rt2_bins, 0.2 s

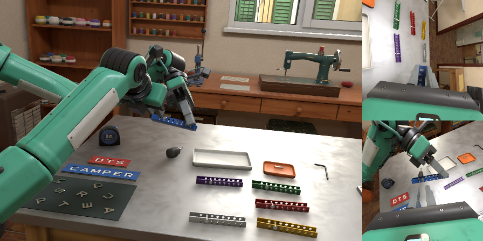R 670 10 213, 30 71 -64, 90 -42 -5, 17. L 766 40 172, 30 -71 -64, -30 -71 64, 20. Camera 700 -801 469, 4 94 -33, 100 -3 5

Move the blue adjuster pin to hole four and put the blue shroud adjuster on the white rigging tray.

0 131 137 121 128 129 128 216 128 129 128 128 130 128 255
